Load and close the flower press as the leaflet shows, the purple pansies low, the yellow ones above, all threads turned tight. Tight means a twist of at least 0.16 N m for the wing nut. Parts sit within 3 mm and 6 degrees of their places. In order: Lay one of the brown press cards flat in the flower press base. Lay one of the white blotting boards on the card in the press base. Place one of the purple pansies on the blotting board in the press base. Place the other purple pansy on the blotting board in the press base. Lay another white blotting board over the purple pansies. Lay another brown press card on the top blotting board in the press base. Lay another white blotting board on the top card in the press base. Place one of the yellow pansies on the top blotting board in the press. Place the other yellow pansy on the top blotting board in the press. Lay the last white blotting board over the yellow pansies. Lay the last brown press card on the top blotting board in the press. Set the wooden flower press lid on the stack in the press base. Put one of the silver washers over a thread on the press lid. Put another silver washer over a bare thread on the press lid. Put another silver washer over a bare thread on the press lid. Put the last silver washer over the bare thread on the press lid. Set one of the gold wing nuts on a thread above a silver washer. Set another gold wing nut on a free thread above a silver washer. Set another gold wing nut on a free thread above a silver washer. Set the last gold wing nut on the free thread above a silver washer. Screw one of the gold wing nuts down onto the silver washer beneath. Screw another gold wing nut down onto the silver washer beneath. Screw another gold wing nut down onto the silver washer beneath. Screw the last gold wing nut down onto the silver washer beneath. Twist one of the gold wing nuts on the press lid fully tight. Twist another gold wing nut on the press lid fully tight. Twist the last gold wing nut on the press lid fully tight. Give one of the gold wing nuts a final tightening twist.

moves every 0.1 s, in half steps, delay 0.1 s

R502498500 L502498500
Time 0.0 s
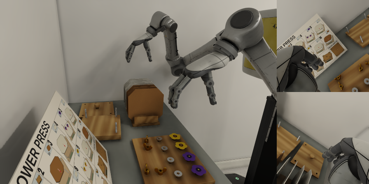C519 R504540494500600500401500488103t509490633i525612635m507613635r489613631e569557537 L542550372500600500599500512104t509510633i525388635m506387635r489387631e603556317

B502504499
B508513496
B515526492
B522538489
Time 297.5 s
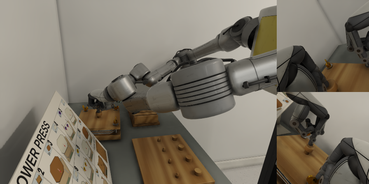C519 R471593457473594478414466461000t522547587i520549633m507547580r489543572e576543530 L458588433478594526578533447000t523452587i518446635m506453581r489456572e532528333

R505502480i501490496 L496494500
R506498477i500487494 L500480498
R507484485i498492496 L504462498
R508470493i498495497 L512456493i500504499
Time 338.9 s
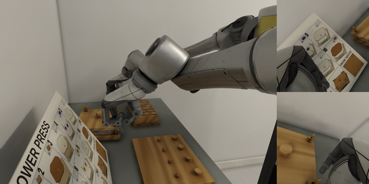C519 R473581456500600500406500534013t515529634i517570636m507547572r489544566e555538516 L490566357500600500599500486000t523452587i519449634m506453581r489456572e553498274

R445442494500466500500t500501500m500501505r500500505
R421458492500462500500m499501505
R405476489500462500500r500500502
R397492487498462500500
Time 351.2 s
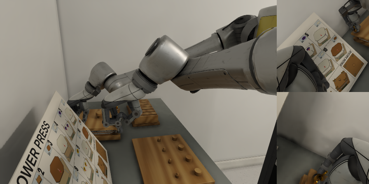C519 R441593415499600501400499502007t516533635i520564636m507549567r489547560e535542473 L489566357500600500599500486000t523452587i519449634m506453581r489456572e553498274

R502482498498488500500t500498500i500501500
R502472500500492500500t499495500i499505500m500500501r500499501
R502462502i498507500m500499506r500498505
R516452503i497505499m500498508r500497507
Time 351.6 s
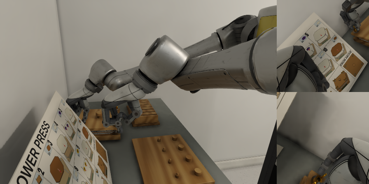C519 R441589414499600500400499494012t515529635i519568636m507549568r489546561e535540475 L490566357500600500599500486000t523452587i519449634m506453581r489456572e553498274

R536444505500498500500t500501499m500498508r500498507
R561440508500496500500t500502500m500500506r500499505e508486550
R581438512500494498500m500500502r500500503
R597452513500494498500t500501500i499499500m500500502r500500502
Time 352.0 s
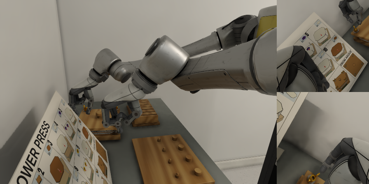C519 R449577415499600500400499492013t515529635i517571635m507547578r489543570e537537485 L489566357500600500599500486000t523452587i519449634m506453581r489456572e553498274

R607478512500494498500
R603510511500494498500m499500502
R589532510
R565540509500496498500m500501501
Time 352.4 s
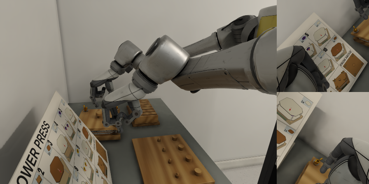C519 R470575417498600500401498488012t515530634i516571635m507546580r489544571e544543496 L490566357500600500599500486000t523452587i519449634m506453581r489456572e553498274

R544534505e519516517
R524522504e509506509
R510508501
hold
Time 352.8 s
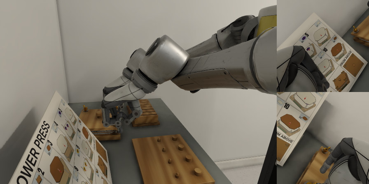C519 R478581418499600500401499486012t515530634i516571635m507547580r489544571e547546499 L490566357500600500599500486000t523452587i519449634m506453581r489456572e553498274

hold
hold
R504504500500504498500
R504512500500508498500
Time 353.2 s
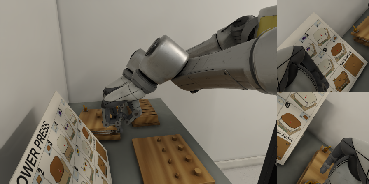C519 R478581418500600500401500487012t515530634i516571635m507547580r489544571e547546499 L490566357500600500599500486000t523452587i519449634m506453581r489456572e553498274

R502520500502514500500
R502528500502518500500
R502536498500514498500
R502538500
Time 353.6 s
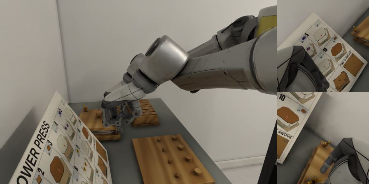C519 R478587418501600500400501498012t515530634i516571635m507547580r489544571e548550495 L489566357500600500599500486000t523452587i519449634m506453581r489456572e553498274

R502532500500502500500
R502524502
R502512502
hold
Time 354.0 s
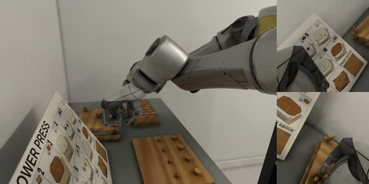C519 R478593418501600500400501499012t515530634i516571635m507547580r489544571e549553494 L489566357500600500599500486000t523452587i519449634m506453581r489456572e553498274

R502498500
hold
hold
hold
R502498500
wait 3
R502498500500508502500t500504500i500498500
R502498500500516502500t501505500i500496500
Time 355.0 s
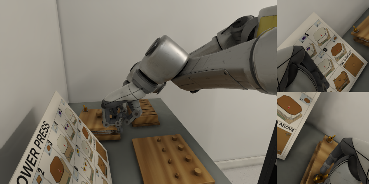C519 R478593418501600500400501499012t515530634i516571635m507547580r489544571e549553494 L489566357500600500599500486000t523452587i519449634m506453581r489456572e553498274

R502498500500526500500t501505500
R502498500500530500500t501505500i501496500
R502498500500532500500t500500499i500496500e492508469
R502498500500534500500t500500499i500496500
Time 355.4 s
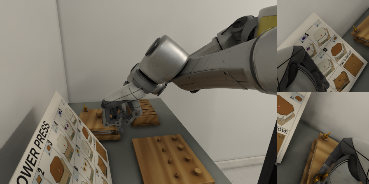C519 R478593418501600500402501518006t516534635i517566635m507547580r489544571e549556489 L490566357500600500599500486000t523452587i519449634m506453581r489456572e553498274

R500498500500532500500t500505499i500497499
R502498500500530500500t502514497i502491497m500500497r500500498
R502498500502528500500t502522494i503484494r500500497
R502498498502524500500t503523492i503482493m500500496r500500497
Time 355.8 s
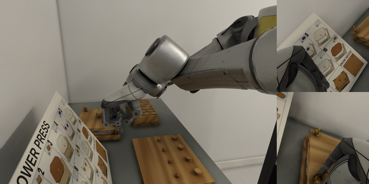C519 R478593418501600500408501539005t516535635i518564635m507547579r489544570e548558482 L489566357500600500599500486000t523452587i519449634m506453581r489456572e553498274

R502498498500522500500t502522493m500500497r500500497
R500498498500518500500t502522493m500500497r500500497
R500498498500518500500t502521493m500500497r500500497
R502498498500518502500t502522492m500500497r500501497
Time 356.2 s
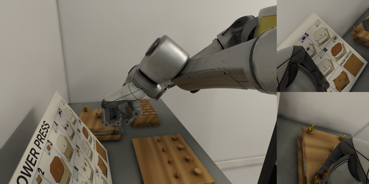C519 R478593418501600500415501552004t516535635i518563635m507548575r489544566e548559478 L490566357500600500599500486000t523452587i519449634m506453581r489456572e553498274

R502498500500518502500t502522492i502482493m500500497r500501497
R502498500500516500500t502522492m500500497r500501497e493496482
R502498498500512500500t502522492m500500497
R502498500500510500500t502522492m500500497r500501498
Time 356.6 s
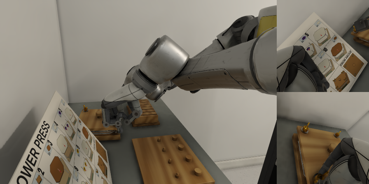C519 R478593418501600500421501561003t516536634i517564635m507548571r489545562e547559475 L489566357500600500599500487000t523452587i519449634m506453581r489456572e553498274

R502498500500508500500t502522492m500501498
R502498500500508500500t502522493m500501498r499502499
Rt502522493
R502498500500508500500t502522493
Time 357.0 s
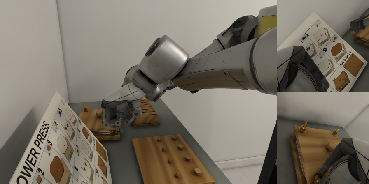C519 R478593418501600500424501565004t516536635i517564635m507549568r489547560e547560474 L489566357500600500599500486000t523452587i519449634m506453581r489456572e553498274

R502498500500512500500t502522492
R502498500500516500500t502522492
R502498500500518500500t502522492
R502498500500518500500t502523492
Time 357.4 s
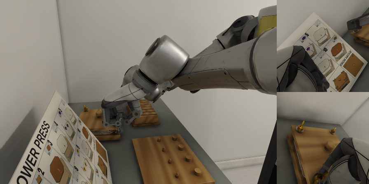C519 R478593418501600499429501570004t516535635i517564635m507549567r488547560e547560471 L489566357500600500599500486000t523452587i519449634m506453581r489456572e553498274

R502498500500514500500t502523492e491492487
R502498502500498500500t503523492e498498500
Rt503523492
Rt503523492
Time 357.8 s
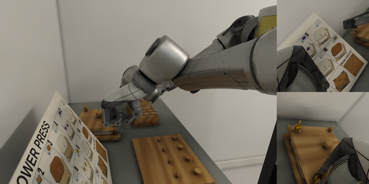C519 R478593418501600499430501571004t516535635i518563635m507549567r488547560e547560471 L489566357500600500599500487000t523452587i519449634m506453581r489456572e553498274

Rt503523492
Rt503523492i503482493
R502498502500502500500t503523492
R502498502500492502500t501517495i501488496m500500502r501498503
R502498504500480502500t500505498i499499499m499498508r501499505
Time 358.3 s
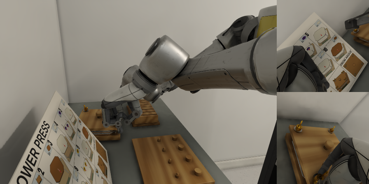C519 R478593418501600500428501569004t516535635i518563635m507549568r489546561e547560471 L490566357500600500599500486000t523452587i519449634m506453581r489456572e553498274

R502496504500478502500t499496499i498506500m499499508r501497508
R502494504500482502500t499495499i498508500m500499509r500499506
R502486504500486500500t499495500i498507501r500499505
R502480502500490500500t500498500r500499503
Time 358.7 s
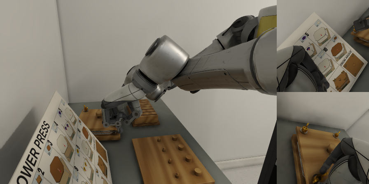C519 R478592418500600500419500559012t515531634i516571635m507547579r489544569e547560476 L490566357500600500599500486000t523452587i519449634m506453581r489456572e553498274

R502470500500494500500i500500501m500500502r500499502
R500460500500496500500i500499499
R488448499500490500500i500498499e478470506
R476440500500480500500e473458512
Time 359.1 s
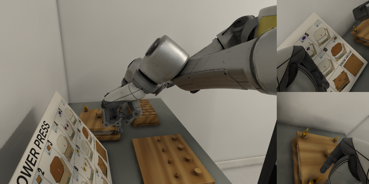C519 R477584418500600500416500554012t515530634i516571635m507547581r489543571e545556477 L490566357500600500599500486000t523452587i519449634m506453581r489456572e553498274

R464430499500470500500e471448516
R456424497500464500500e469444516
R448428496498464500500e471442514
R441436494498462500500
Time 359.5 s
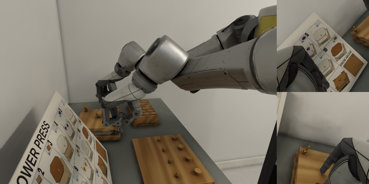C519 R468570417500600500405500532012t515530634i516570635m507547581r489543571e539545481 L490566357500600500599500486000t523452587i519449634m506453581r489456572e553498274

R431450495498462500500
R423466493498462502500
R419488494498464502500
R421508494498464502500
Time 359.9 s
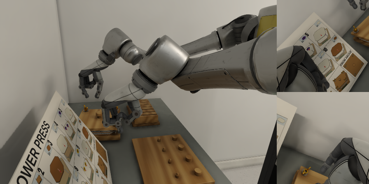C519 R452563415501600500400501505012t515530634i516570635m507547581r489543571e534535480 L489566357500600500599500487000t523452587i519449634m506453581r489456572e553498274

R435532495498462502500
R454550497498462502500
R476564500498466502500
R494568500498472502500
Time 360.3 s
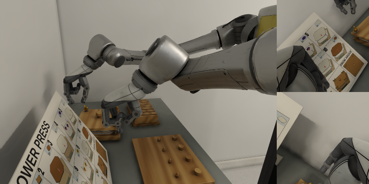C519 R441572414501600500402501479012t515530634i516570635m507547581r489543571e533534477 L489566357500600500599500486000t523452587i519449634m506453581r489456572e553498274

R502558502500478502500
R504540502500486502500e504510502
R504518502498494502500
R502504502
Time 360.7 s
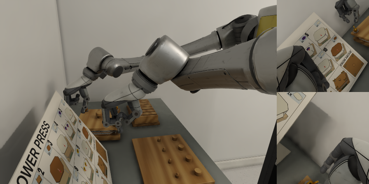C519 R441581414500600500405500468012t515530634i516570635m507547581r489543571e534537479 L489566357500600500599500486000t523452587i519449634m506453581r489456572e553498274

hold
R502498502500500500500
R502502502
R502514500
R504528500
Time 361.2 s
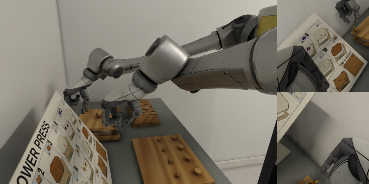C519 R440581414500600500405500468012t515530634i516570635m507547581r489543571e534537478 L489566357500600500599500486000t523452587i519449634m506453581r489456572e553498274

R504540500
R502544500
R502540502
R502528502
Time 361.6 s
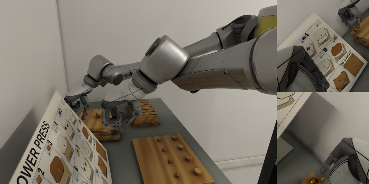C519 R441590414500600500405500468012t515530634i516570635m507547581r489543571e536541476 L489566357500600500599500486000t523452587i519449634m506453581r489456572e553498274

R504514502
hold
hold
R502498500502500500500
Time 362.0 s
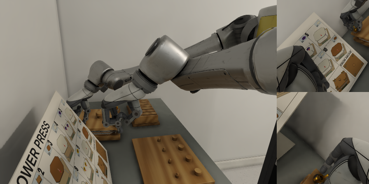C519 R441593414500600500405500468012t515530634i516570635m507547581r489543571e536542476 L490566357500600500599500486000t523452587i519449634m506453581r489456572e553498274

hold
hold
R502498502500508500500
R502498502498518500500t500503500i500496500
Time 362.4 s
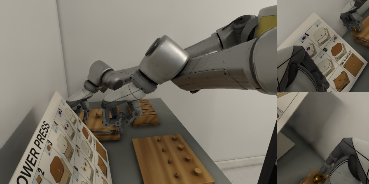C519 R441593414500600501405500468012t515530634i516570635m507547581r489543571e536542475 L489566357500600500599500486000t523452587i519449634m506453581r489456572e553498274

R502498502500526500500
R502498502500530500500t500503500i500496500
R502496502500532500500t500503500i500496500
R504498502500532502500t500500501i500496500
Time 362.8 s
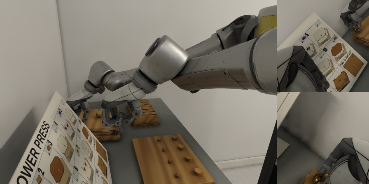C519 R441593414500600500401500487007t516533634i517566635m507547581r489543571e537545472 L490566357500600500599500486000t523452587i519449634m506453581r489456572e553498274

R502498500502532502500t500498500i501496500
R502498500502530500500t501507498i501494498m500500499
R504498500500526500500t501517496i502485495m500500497r500500497
R504498500500524500500t503523493i503480492m500500496
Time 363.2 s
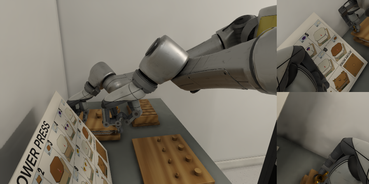C519 R440593415500600500400500509007t515531634i518564635m507547580r489543571e537546467 L489566357500600500599500486000t523452587i519449634m506453581r489456572e553498274

R504498500500522500500t503523493m500500496r500500497
R504498500500494500500t502523492m500500497r500500497
R504498500t502523492m500500497r500500497
Rt502523493m500500497r500500497
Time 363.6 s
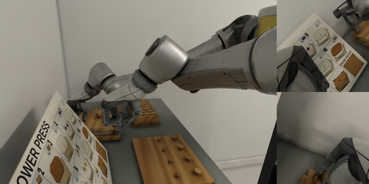C519 R440593415500600500401500512006t516533634i519563635m507547575r489543566e537546467 L489566357500600500599500486000t523452587i519449634m506453581r489456572e553498274

Rt502522493m500500497r500501497
Rt502522493m500500497r500501497
R502496500500496500500t502520494i502484494r500500499
R502496498498486500500t500507498i500497498m500500502r500499503
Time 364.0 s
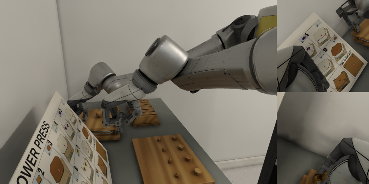C519 R441593415500600500401500511006t516533634i519563635m507547571r489544563e537546468 L489566357500600500599500486000t523452587i519449634m506453581r489456572e553498274

R502496496498480500500t498492499i498513500m500500507r500499506
R502494496500478500500t497485500i497520500m500499508r500499506
R502488498500482502500t497484500i497520500m499500506r500500505
R502484502500488500500i499510500
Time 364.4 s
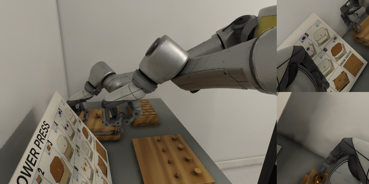C519 R440593414500600500400500496023t514523634i517579635m507546579r490543569e537545471 L490566357500600500599500486000t523452587i519449634m506453581r489456572e553498274

R502476504500492500500t500497500i500502500
R502464502
R506452504t500501500
R517440511t500501500e492476523
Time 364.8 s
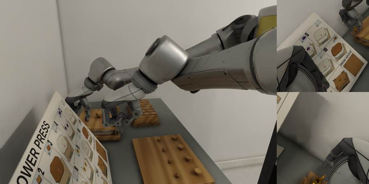C519 R440587414499600500400499491032t513517634i516584635m506547580r489543571e536543473 L489566357500600500599500486000t523452587i519449634m506453581r489456572e553498274

R527426518
R536410526
R544404531
R555408536
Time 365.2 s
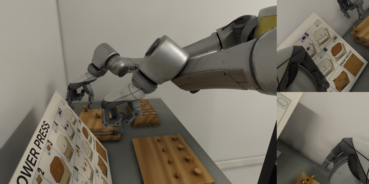C519 R446571418499600500400499491031t513518634i516584635m506547580r489543571e536538482 L489566357500600500599500486000t523452587i519449634m506453581r489456572e553498274

R565420543
R578442551e523488569
R584466556
R582486554
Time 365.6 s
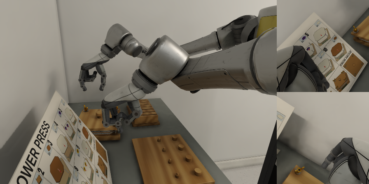C519 R460556427498600500400498491031t513518634i516584635m506547580r489543571e541536497 L489566357500600501599500486000t523452587i519449634m506453581r489456572e553498274

R567500545
R544506529
R525508516
hold
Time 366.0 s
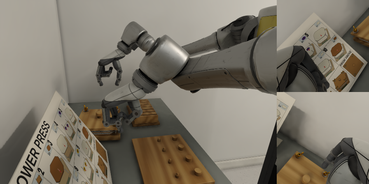C519 R472556435499600500400499491031t513518634i516584635m506547580r489543571e547538505 L490566357500600500599500486000t523452587i519449634m506453581r489456572e553498274

R506500502500500498500
hold
hold
hold
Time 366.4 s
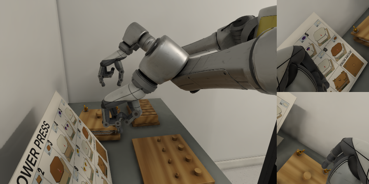C519 R473556436500600500400500491031t513518634i516584635m506547580r489543571e547538506 L490566357500600500599500486000t523452587i519449634m506453581r489456572e553498274

hold
Lt500499505i499492502
Lt496505527i497475505
Lt491528545i496453503
Lt488553537i499453499
Lt491547517
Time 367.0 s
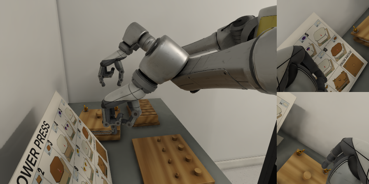C519 R473557436500600500400500491031t513518634i516584635m506547580r489543571e547538506 L489566357500600500599500486019t516468626i515413639m506453581r489456572e553498274

Lt495528501i501483496
Lt498511499i500491498
Lt499505499
hold
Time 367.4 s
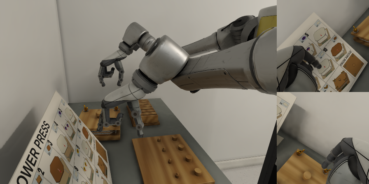C519 R473557436500600500400500491031t513518634i516584635m506547580r489543571e547538506 L489566357500600500599500486071t509508633i516388634m506453581r489456572e553498274

hold
hold
hold
hold
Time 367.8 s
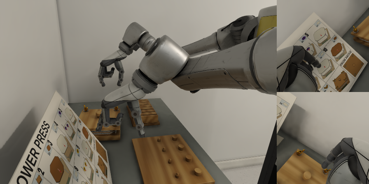C519 R473557436500600500400500491031t513518634i516584635m506547580r489543571e547538506 L489566357500600500599500486073t509510633i516388634m506453581r489456572e553498274

hold
hold
hold
hold
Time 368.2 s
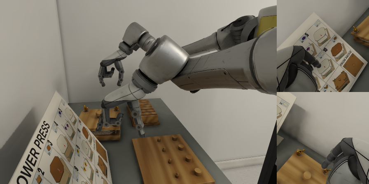C519 R473557436500600500400500491031t513518634i516584635m506547580r489543571e547538506 L489566357500600500599500486073t509510633i516388634m506453581r489456572e553498274

done
